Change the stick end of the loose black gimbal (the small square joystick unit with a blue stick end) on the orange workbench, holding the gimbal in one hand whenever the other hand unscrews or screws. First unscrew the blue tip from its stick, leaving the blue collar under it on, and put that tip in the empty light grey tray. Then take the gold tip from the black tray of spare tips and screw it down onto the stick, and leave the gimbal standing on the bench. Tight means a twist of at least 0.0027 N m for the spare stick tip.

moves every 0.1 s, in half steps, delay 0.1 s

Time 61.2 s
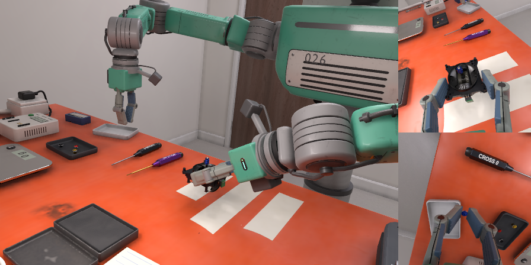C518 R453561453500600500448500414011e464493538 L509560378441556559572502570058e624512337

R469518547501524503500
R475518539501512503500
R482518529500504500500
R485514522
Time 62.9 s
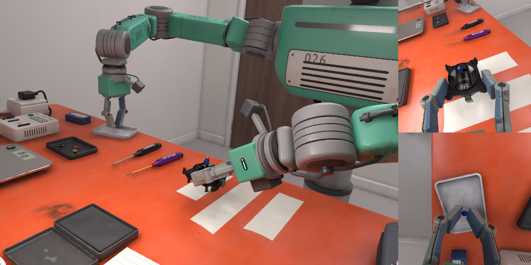C518 R446569465500600500436500423011e467497546 L509560378441556559572502570058e624512337

R504514502500500500510
R503506499500500500505
hold
hold
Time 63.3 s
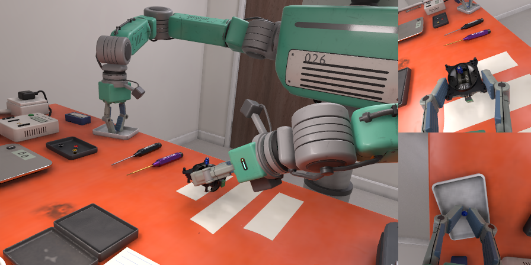C518 R446572465500600500436500423019e466498545 L509560378441556559572502570058e624512337

hold
hold
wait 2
R503464499
R499436488
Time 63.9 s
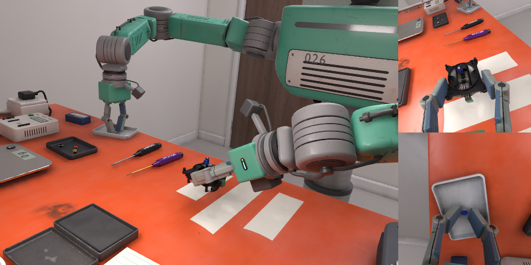C518 R446570465500600500436500423016e466497545 L509560378441556559572502570058e624512337

R486438449e485478451
R473460410e473476406
R465480385502500501500
R463488381
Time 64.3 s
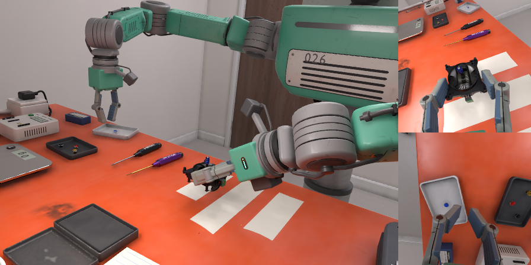C518 R440561449500600500436500423016e463492530 L509560378441556559572502570058e624511337

R466492392
R470494402e496502390
R475502420
R481514441
